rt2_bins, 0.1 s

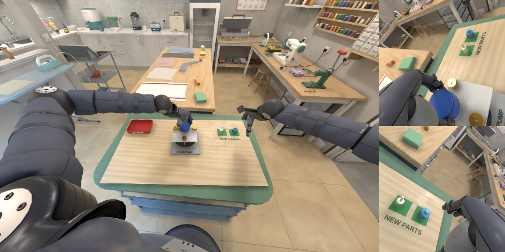R 671 -72 167, 0 -1 -100, 97 24 0, 96, tips 15 -12 123, 21 106 124, 4 106 125, -13 107 122, -28 104 102. L 551 231 158, 0 0 -100, -94 34 0, 47, tips 15 -17 124, 24 -79 125, 6 -79 125, -10 -43 56, -22 -42 51. Base. Head 22 46. Camera 126 31 646, 65 26 -72, 38 -93 0

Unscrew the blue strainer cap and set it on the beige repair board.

0 128 128 128 128 128 128 0 128 128 128 128 128 128 128 128 128 128 128 128 128 128 128 128 128 128 127 128 163 171 128 128 128 128 128 128 128 128 128 128 128 128 128 128 128 128 128 128 128 128
